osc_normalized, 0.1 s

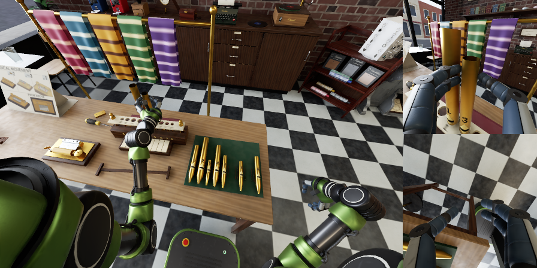R 393 -406 71, 5 -8 -100, -90 -43 -1, 39, tips 0 -29 145, 12 28 146, -12 27 146. L 627 388 292, 83 56 -1, 56 -83 -1, 29, tips 0 24 144, 12 -23 146, -12 -23 146. Base. Head 11 52. Camera 106 15 770, 61 12 -79, 20 -98 0

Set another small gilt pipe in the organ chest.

[0.000, 0.000, 0.000, 0.000, 0.000, 0.000, 0.38, 0.000, 0.000, 0.000, 0.000, 0.000, 0.000, 0.000, 0.000, 0.000, 0.004, 0.002, 0.002, 0.000, -0.003, 0.101, 0.52, 0.000, 0.000, 0.000, 0.000, 0.000, 0.000, 0.000, 0.000, 0.000, 0.000, 0.000, 0.000, 0.000, 0.000]
